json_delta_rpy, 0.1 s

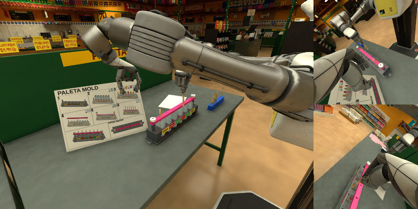R 533 75 1032, -1 6 -100, 0 100 6, 0, tips 17 43 134, 18 56 135, 7 48 68, -11 46 60. L 641 345 1086, 0 1 -100, 29 96 0, 41, tips 14 -22 134, 25 -79 136, 7 -80 135, -11 -43 71. Base. Camera 122 742 1328, 60 -67 -44, -75 -67 -1

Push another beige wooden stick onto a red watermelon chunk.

{"right": {"position": {"x": 9.0, "y": 20.3, "z": 2.7}}}
